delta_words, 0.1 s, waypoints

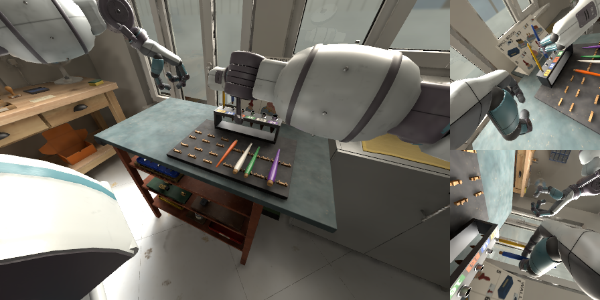R 28 174 586, 41 34 84, -88 -9 46, 0, tips 21 45 153, 25 71 154, 9 55 79. L -206 201 621, 0 100 -1, -83 -1 -56, 9, tips 24 -37 133, 27 -78 135, 9 -54 93. Camera 388, 0 64 77, 100 0 0

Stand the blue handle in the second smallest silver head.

R right 5 down 9 away 14 tipaway 2 tipright 1t501507498i500495498m500500500 L right 0 open 1t500500500i500500500m500500500
